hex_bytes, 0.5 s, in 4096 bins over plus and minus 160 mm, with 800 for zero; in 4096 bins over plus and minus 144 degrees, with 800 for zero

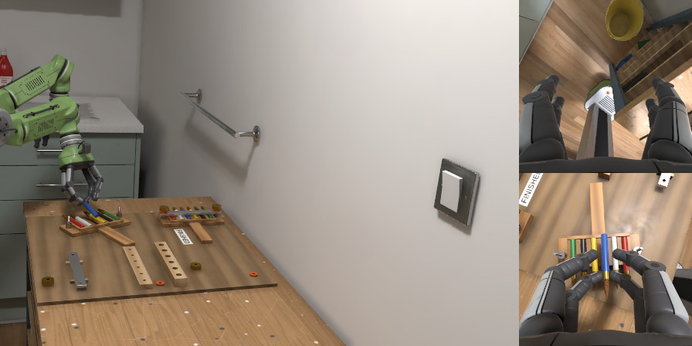R -421 620 1758, 36 85 -39, -74 -1 -68, 20, tips 18 -18 146, 18 18 147, -18 11 146, -18 -10 145. L -596 576 2107, 0 100 0, 90 0 -44, 126, tips 18 74 147, 18 -74 147, -18 -74 147, -18 74 147. Base. Camera 701, 3 27 96, 100 -9 0

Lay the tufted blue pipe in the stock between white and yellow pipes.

7DD7FD7FC8098037F2D6A800800800800800800800800800800800800800805800800800800000800800800800800800800800800800800800800800800
